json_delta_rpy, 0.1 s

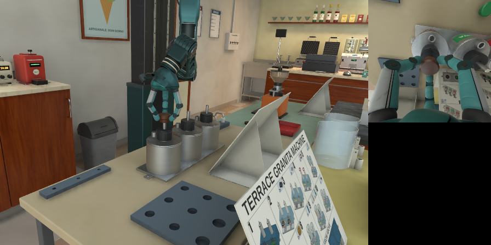R 196 -281 1002, 0 0 -100, 37 93 0, 38, tips 0 -27 152, 23 14 152, -24 14 152. Base. Camera 748 -948 1246, -55 78 -29, 81 59 5

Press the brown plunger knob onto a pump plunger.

{"arm": {"position": {"x": 0.2, "y": -0.1, "z": 3.1}, "index": {"index_x": 1.0, "index_y": 1.6, "index_z": 0.4}, "middle": {"middle_x": -0.9, "middle_y": 1.5, "middle_z": 0.3}}}
